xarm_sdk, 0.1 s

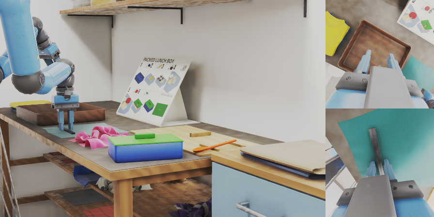R 375 91 16, 0 0 -100, 99 -11 0, 26. L 479 402 215, 51 14 -85, 26 -97 0, 50. Base. Camera -421 -1776 344, 55 83 -13, 83 -55 -1
right.set_servo_cartesian([375.2, 90.7, 16.3, -180.0, 0.2, 83.9])
right.set_gripper_position(238)
left.set_servo_cartesian([479.5, 402.4, 215.0, -179.8, -32.1, 15.0])
left.set_gripper_position(456)
base.move(0.0, 0.0, 0.0)

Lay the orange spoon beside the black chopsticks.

right.set_servo_cartesian([374.5, 91.4, 23.0, -180.0, 0.2, 83.9])
left.set_servo_cartesian([479.5, 402.5, 215.0, -179.8, -32.1, 15.0])
base.move(0.0, -0.1, 0.0)
